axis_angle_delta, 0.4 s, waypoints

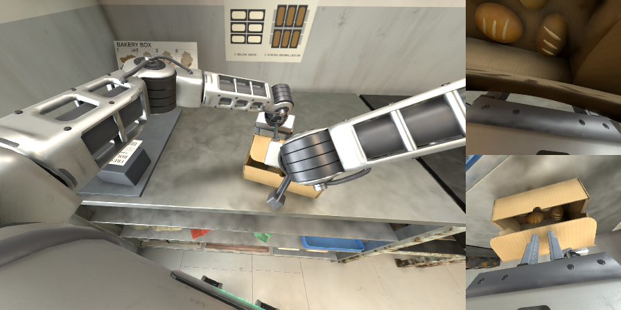R 405 -25 162, 64 0 -77, 0 100 0, 20. L 588 32 82, 42 -1 -91, 2 100 0, 96. Base. Head 19 49. Camera 113 26 480, 62 21 -75, 32 -95 0

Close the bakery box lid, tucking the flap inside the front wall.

right position: 2.3 0.0 -3.2; rotation: -0.06 -1.00 0.02 6.2; gripper: 2.0
left position: -0.4 0.3 -0.5; rotation: 0.16 -0.66 0.73 1.6
base: 0.0 0.0 0.0
head: -0.1 0.0
